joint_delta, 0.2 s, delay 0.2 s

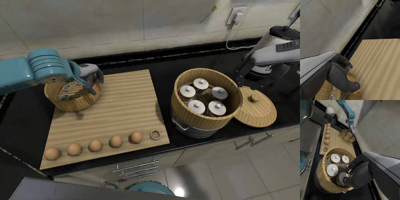R joints 119 71 -103 115 116 -60 -30, 438 -243 249, 1 0 -100, 36 93 0, 18, tips 15 30 124, 21 64 125, 4 63 125. L joints 70 66 -73 125 43 -67 59, 487 266 120, 3 0 -100, -100 8 -3, 49, tips 15 -15 125, 21 -79 126, 4 -79 126. Torso joints 288. Base. Head 6 54. Camera 148 8 533, 58 6 -81, 11 -99 0

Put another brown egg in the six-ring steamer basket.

R500500500500500500500499t501500500i500500500m500499500 L496513490545557569363501t500500500i500500500m500500500 B500500500
